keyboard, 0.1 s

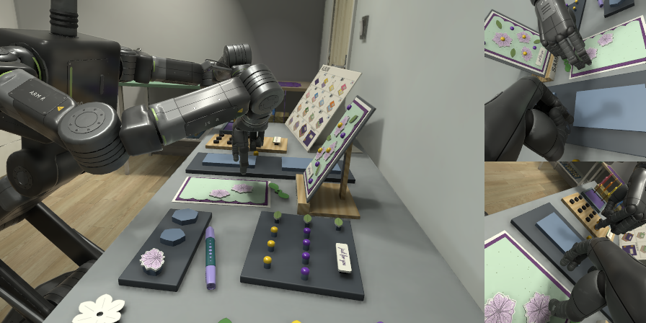R 5 267 779, -1 100 8, -13 -8 99, 54, tips 15 12 124, 23 81 125, 7 81 126, -10 40 66, -21 39 59. L 18 232 945, 0 100 0, -42 1 91, 0, tips 21 -44 80, 17 -48 124, 7 -44 74, -10 -40 66, -22 -39 60. Base. Camera 325, 1 32 95, 100 -3 0

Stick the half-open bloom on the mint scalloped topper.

R> a3 r1 s6 x1
